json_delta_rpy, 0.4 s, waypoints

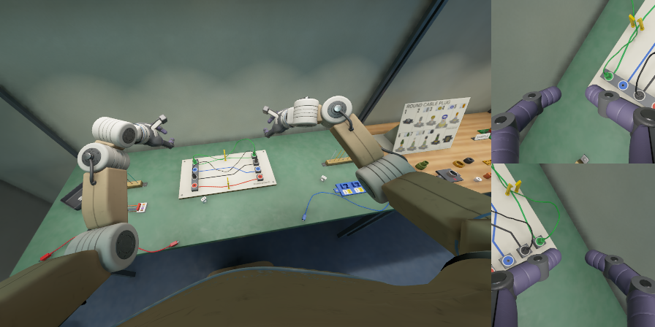R 613 -195 1101, 70 19 -69, 66 -54 52, 23, tips 0 -20 146, 0 20 146. L 617 207 1101, 70 -19 -69, -66 -56 -51, 23, tips 0 20 146, 0 -19 146. Base. Camera 91 -9 1533, 61 -11 -78, -17 -99 0

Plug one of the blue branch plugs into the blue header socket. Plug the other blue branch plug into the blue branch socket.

{"right": {"position": {"x": 1.1, "y": -2.3, "z": -0.5}, "thumb": {"thumb_x": 0.0, "thumb_y": -0.7, "thumb_z": -0.2}, "index": {"index_x": 0.0, "index_y": 0.0, "index_z": -0.4}}, "left": {"position": {"x": 0.7, "y": -2.2, "z": 0.3}, "thumb": {"thumb_x": 0.0, "thumb_y": 0.1, "thumb_z": 0.0}, "index": {"index_x": 0.0, "index_y": 0.2, "index_z": 0.2}}, "base": {"forward": 5.2, "left": -63.4, "turn_left": -1.9}}
